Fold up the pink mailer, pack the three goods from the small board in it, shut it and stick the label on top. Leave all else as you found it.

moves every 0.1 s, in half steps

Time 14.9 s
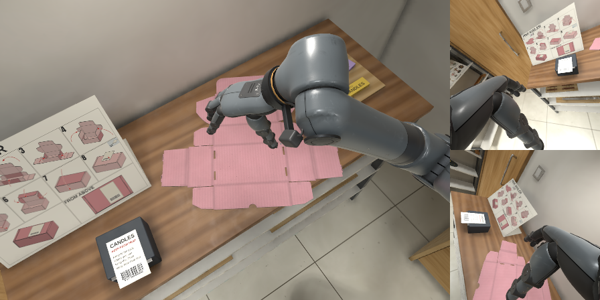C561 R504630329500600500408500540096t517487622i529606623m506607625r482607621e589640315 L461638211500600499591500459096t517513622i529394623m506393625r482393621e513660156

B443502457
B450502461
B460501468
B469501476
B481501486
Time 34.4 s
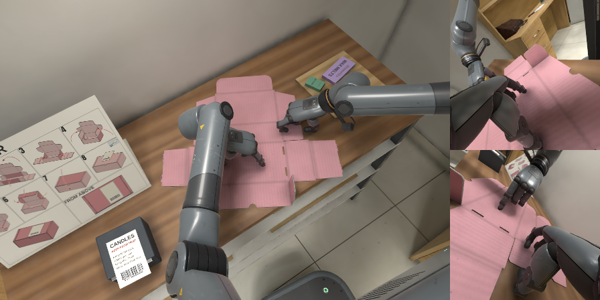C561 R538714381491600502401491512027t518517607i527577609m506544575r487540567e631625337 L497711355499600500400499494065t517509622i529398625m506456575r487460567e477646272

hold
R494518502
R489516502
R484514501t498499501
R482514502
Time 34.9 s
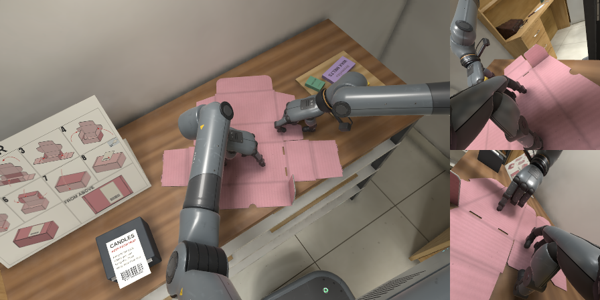C561 R536714381491600502401491512029t517515608i527577609m506544575r487540567e629626337 L497711355499600500400499494065t517509622i529399625m506456575r487460567e476646272

R486510500
R488506500
R488500500t499502500
R488494500t500502500
R487484501t500503499
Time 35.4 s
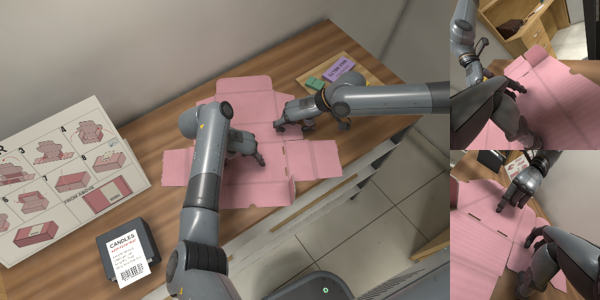C561 R535713381491600501401491512031t515513609i527577609m506544575r487540567e629625338 L497711355499600500400499494065t518509622i529399625m506456575r487460567e476646272

R485476503t501504499
R479470501t502504498
R474468500t502505498
R465468501 Li499511502
R457468499t503505498e484490513
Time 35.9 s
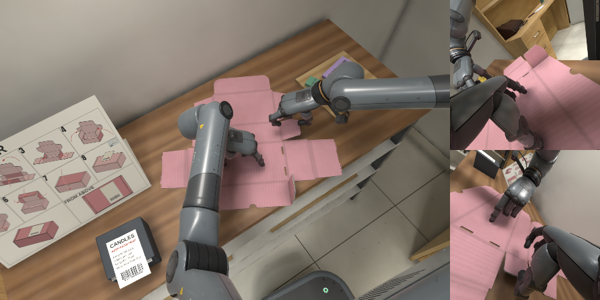C561 R530704380490599501401490511028t517516608i527577609m506544575r487540567e630623339 L497711355500600500400500494064t518509622i528400625m506456575r487460567e476646272

R450476499 Lt499501501
R453484504t500499500 Lt499501500
R454494503 Lt499501500
R452502503
R454512503 L494524499t500499500
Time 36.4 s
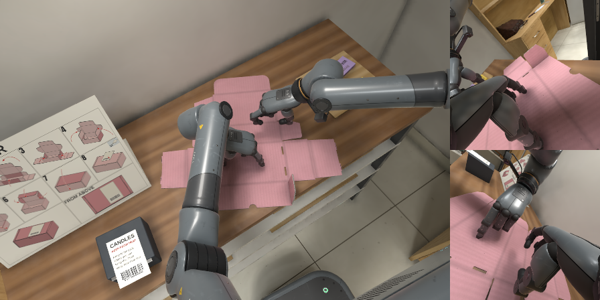C561 R518701380490599501401490511028t517516608i527577609m506544575r487540567e621624341 L497711355500600500400500494065t518510622i528400625m506456575r487460567e476646272

R460522504t500499500 Lt500498500
R466528503
R471532502
R479532504
R486530504
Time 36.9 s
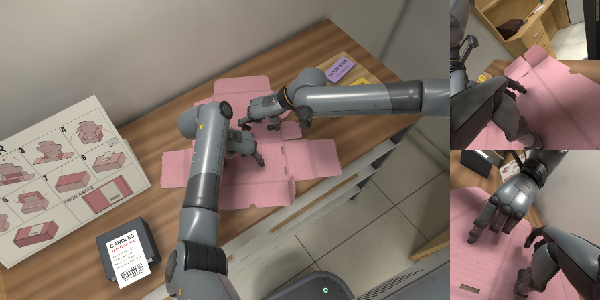C561 R510708380490599501401490511028t517516608i527577609m506544575r487540567e612628341 L497711355500600500400500494065t518509622i529399625m506456575r487460567e476646272

R491526504 Lt499499500
R495524503
R498518504
hold
R502492503
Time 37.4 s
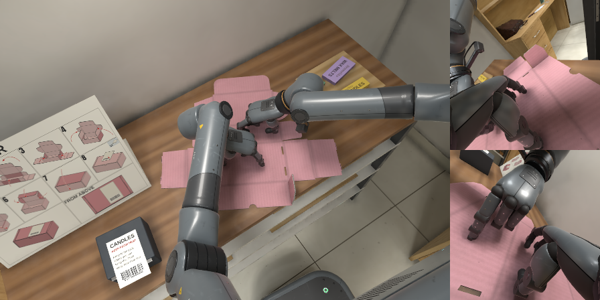C561 R509712380490599501401490511028t517516608i527577609m506544575r487540567e609630340 L497711355500600500400500494065t518509622i528399625m506456575r487460567e476646272

R511470502
R522454505
R535450506e549468509
R548452505e558464505
R563458505e567466497
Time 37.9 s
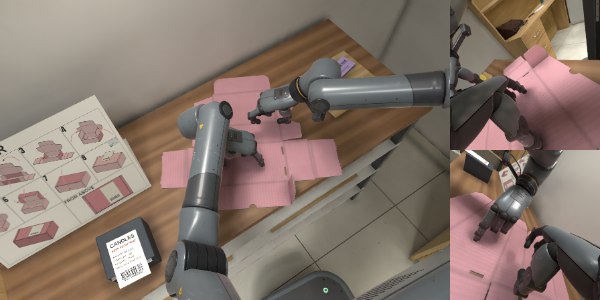C561 R519698380490599502401490512028t517516608i527577609m506544575r487540567e621623342 L497711355500600500400500494065t518509622i528400625m506456575r487460567e476646272

R552460492497494495500e552462500
R520454475497482485500
R497462473497482485500
R492482488499490491500
R496498500498496497500
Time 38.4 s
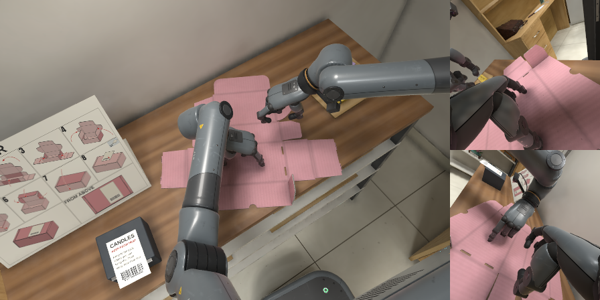C561 R524689375498600501400498502028t517516608i527577609m506544575r487540567e627616343 L497711355500600500400500494064t517509622i528400625m506456575r487460567e477646272

hold
hold
hold
R506486506500502500500
R517478511499504503500 Lt500499500
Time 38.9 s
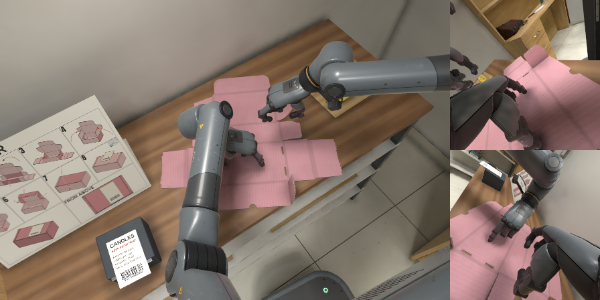C561 R525687376498600500400498502028t517516608i527577609m506544575r487540567e627615343 L497711355500600500400500494064t517509622i528400625m506456575r487460567e477646272

R534518516500506507500
R549568521501510509500
R557592525501512509500
R554588525501510509500 Lt501500500
R531554515499506506500
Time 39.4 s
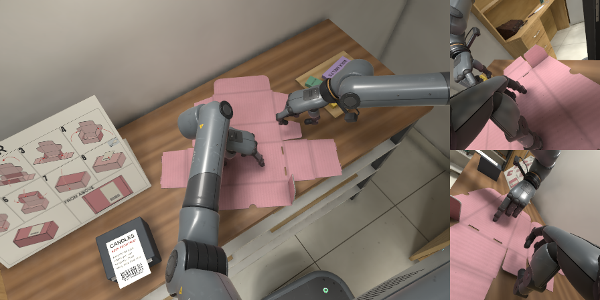C561 R538704380490599501401490511028t517516608i527577609m506544575r487540567e634620338 L497711355500600500400500495064t517509622i528400625m506456575r487460567e476646272

hold
R498504504
hold
hold
R498508504
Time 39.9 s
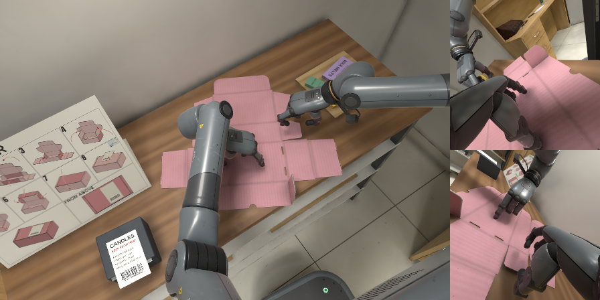C561 R538705381490599501401489511028t517516608i527577609m506544575r487540567e635621338 L497711355500600500400500495064t517509621i528400625m506456575r487460567e477646272

R496532505500498500500
R494556506
R493554504500498500500
R493538504e481516500
R491520504e484504505
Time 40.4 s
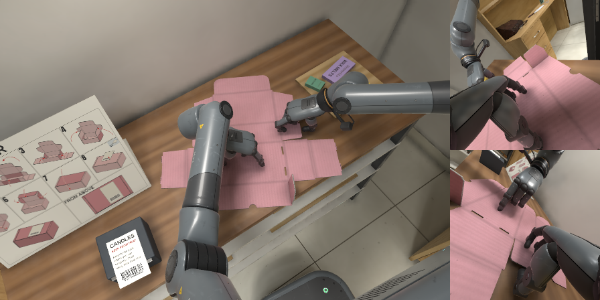C561 R537714381489599502401489510028t518516608i527577609m506544575r487540567e630626337 L497711355500600500400500494064t518509621i528400625m506456575r487460567e477646272

R487516501e486506504
R479516501 Lt500502501
R478514500 Lt499503501
R483508499 L492526498t499503500
R484504498
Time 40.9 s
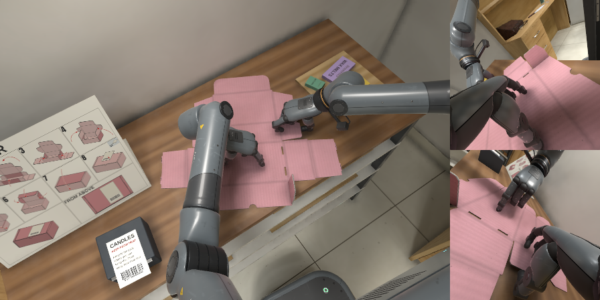C561 R535714381490600502401490510029t517514608i527577609m506544575r487540567e628625338 L497711355500600500400500494067t517512622i528401625m506456575r487460567e476646272

R484496501t500502500 Lt500502500
R489488502
R493480504
R495476503 L496524498
R488472503 Lt500502499
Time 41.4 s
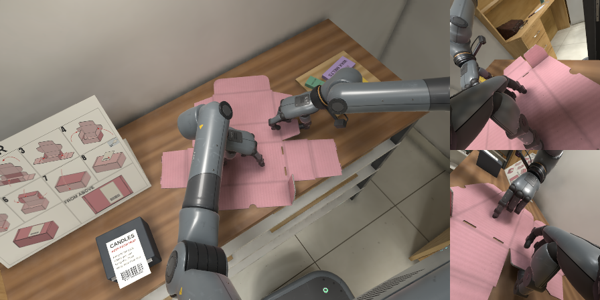C561 R532709381489599502401489510028t517516608i527577609m506544575r487540567e628624339 L497711355500600500400500494068t517513622i528400625m506456575r487460567e476646272

R481470503
R473468503
R466470503
R456478502
R452488500t500501499
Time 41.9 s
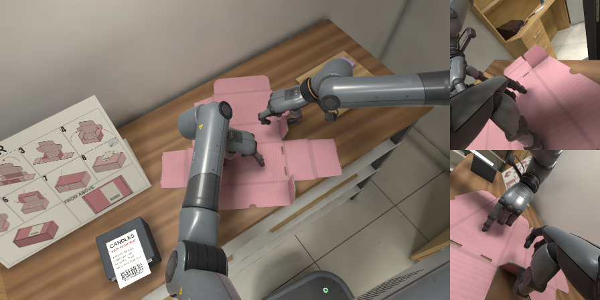C561 R523701380489599501401489510028t517516608i527577609m506544575r487540567e625623341 L497711355500600500400500494069t517514621i528400625m506456575r487460567e476646272

R451498501
R452508503 Lt500499500
R456518502 Lt500498500
R462524503t501500500 Lt500498501
R468530502 Lt500497501
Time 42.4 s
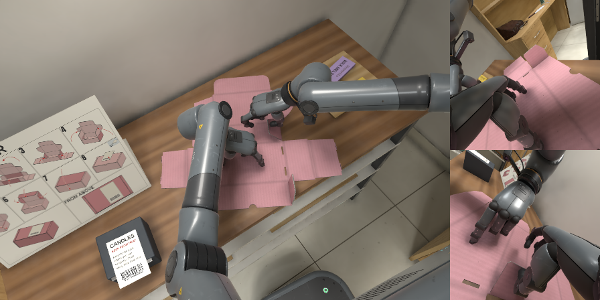C561 R511704380490599501401489510028t517516607i527577609m506544575r487540567e615626342 L497711355500600500400500494068t517513622i528400625m506456575r487460567e476646272

R477534501 Lt501496501
R485532503
R491528504t500499500e480506499 Lt501496501
R493524504e484502501 Lt501496501
R496520505
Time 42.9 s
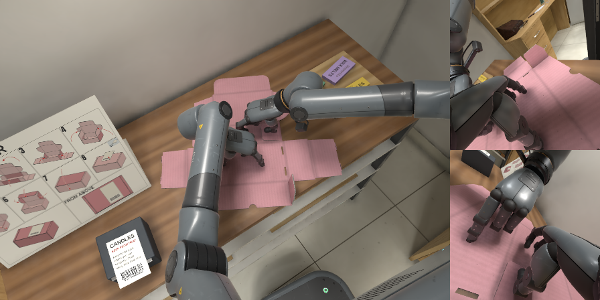C561 R508711380490599501401489510028t518516607i527577609m506544575r487540567e608629341 L497711355500600500400500494065t517510622i528400625m506456575r487460567e476646272

R497514502
R499504503t499499500 Lt500498500
R507486503
R515464505
R528450506 Lt500498500
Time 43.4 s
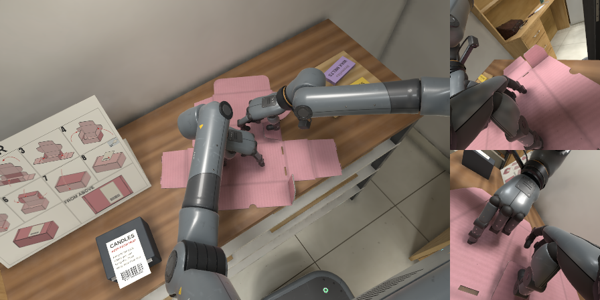C561 R510706380489599502401489510029t517515608i527577609m506544575r487540567e611627341 L497711355500600500400500494065t518509622i528399625m506456575r487460567e476646272

R542448506
R558456505
R563460502499498498500t500501500 Lt500498501
R542456484498490489500
R514454470496484483500
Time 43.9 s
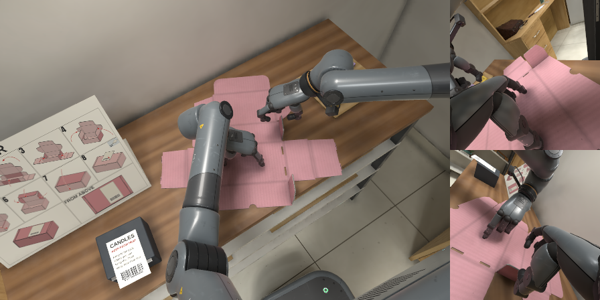C561 R524692378494600502400494505028t517516608i527577609m506544575r487540567e627619342 L497711355500600500400500494064t518509622i528400625m506456575r487460567e476646272

R498470478496488486500
hold
R497502502499498498500 Lt500499500
hold
hold
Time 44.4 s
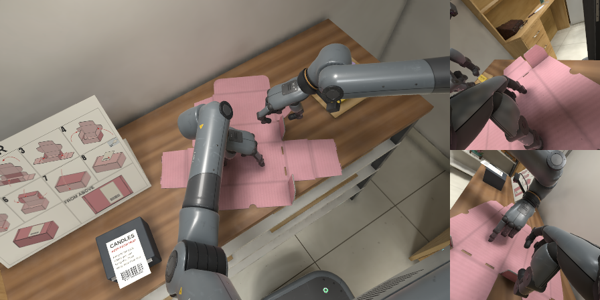C561 R524690375498600500400498501028t517516608i527577609m506544575r487540567e627616343 L497711355500600500400500494064t518509622i528400625m506456575r487460567e476646272

hold
hold
R480504477t500499500i500501500 L492500498500498507500t500496502i499510503
R462506453499498498500t500493507i500506507 L487476494500496507500t499488502i499510501
R457508445499496498500t500489513i501512515 L467460483t499485497i499509498
R456508443501496497500t500485514i501515514 L447458470501498502500t500489495i500503496
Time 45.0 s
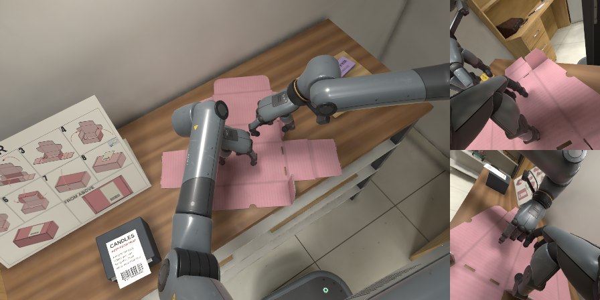C561 R516691366499600500400499500042t517507618i527588621m506544575r487540567e624618343 L492705353497600500400497492044t517495623i527412625m506456575r487460567e473647268

R458510446501498494500t500484509i501516507e471516502 L431470459501500497500t500492489i500505491
R458514451501500494500t500483502i501515501e465518501 L420482454501500494500t500491486i499509485
R462528460500500496500t500488499e466524496 L420494450500496493500t500491494i499509495m500500499r500500499
R470546469e468530492 L424502445501492490500t501488498i499512498m500500497r500500497
R484562482 L431512438501488487500t500499497i500501495m500499500r500499500
